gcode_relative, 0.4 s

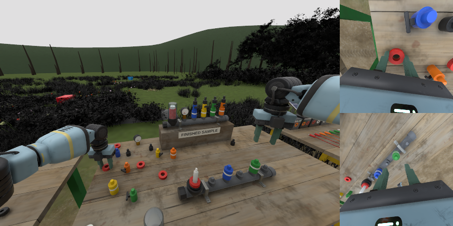R 602 -381 230, 0 -1 -100, -32 -95 1, 45. L 671 336 16, 1 -1 -100, 1 -100 1, 39. Base. Camera 217 0 499, 93 0 -37, 0 -100 0

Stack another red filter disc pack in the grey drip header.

T2 G91 G1 X-1.6 Y-10.2 Z30.6 A0.0 B0.0 C0.0 S28.7
